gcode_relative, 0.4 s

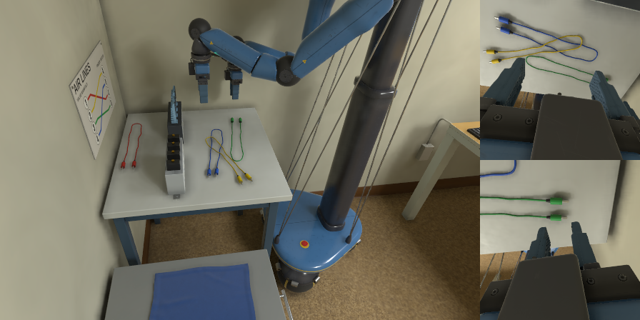R 407 -247 139, 1 0 -100, 7 -100 0, 33. L 562 -31 255, 0 0 -100, 0 -100 0, 94. Base. Camera 612 997 745, -15 -77 -62, -99 17 3

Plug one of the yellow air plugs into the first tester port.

T1 G91 G1 X5.2 Y85.3 Z-14.6 A-0.1 B-3.1 C23.4 S32.8
T2 G91 G1 X31.0 Y75.0 Z-8.3 A0.0 B0.0 C0.0 S42.9
